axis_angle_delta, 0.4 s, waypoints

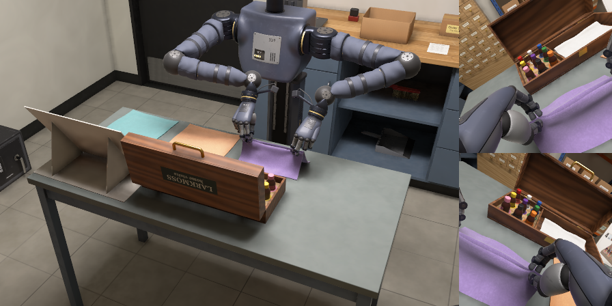R 420 85 887, 3 17 -98, 100 2 3, 2, tips 16 42 122, 23 59 124, 6 60 125, -10 43 56, -22 41 51. L 417 278 887, 4 -18 -98, -100 -1 -4, 3, tips 16 -42 122, 23 -60 124, 6 -59 124, -10 -43 56, -22 -42 51. Base. Camera 1839 814 1885, -72 -42 -56, -49 87 -1

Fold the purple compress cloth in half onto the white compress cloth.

right position: 0.2 -0.6 4.8; rotation: -0.90 0.03 -0.43 0.1; gripper: 0.0; thumb: 0.1 1.2 -0.5; index: -0.1 -0.7 -0.2; middle: 0.0 -0.7 -0.3; ring: 0.0 0.0 0.0; little: 0.1 -0.1 0.1
left position: 0.2 -0.4 4.6; rotation: -0.11 0.93 0.34 0.1; gripper: 0.0; thumb: 0.1 -1.2 -0.5; index: -0.1 0.8 -0.3; middle: 0.0 0.7 -0.3; ring: 0.0 0.0 0.0; little: 0.0 0.0 0.0
base: 0.0 0.0 -0.1
